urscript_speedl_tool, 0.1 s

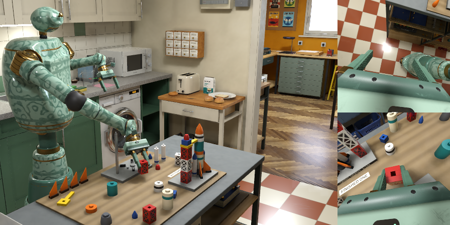R -115 678 1521, 39 64 -67, -86 0 -51, 35. L -377 489 2317, 41 87 -29, -58 0 -81, 110. Base. Camera 759, 0 27 96, 100 0 0

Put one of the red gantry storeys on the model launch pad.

speedl(in_tool([0.162, 0.006, -0.142, 0.05, 0.00, -0.03]), a=5) # right
rq_move(196) # right
speedl(in_tool([0.000, 0.000, 0.000, 0.00, 0.00, 0.00]), a=5) # left
rq_move(0) # left
set_base([0.000, 0.000, 0.00])
